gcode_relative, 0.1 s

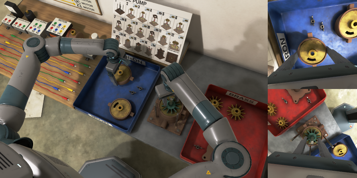R 621 -152 995, -1 -1 -100, -81 59 0, 48. L 652 192 878, 0 0 -100, -99 -16 0, 120. Base. Camera 272 -333 1980, 28 33 -90, 57 -81 -12

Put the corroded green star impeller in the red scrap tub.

T1 G91 G1 X0.3 Y-0.6 Z-6.1
T2 G91 G1 X0.0 Y0.0 Z0.0 A0.0 B0.0 C0.0 S109.6
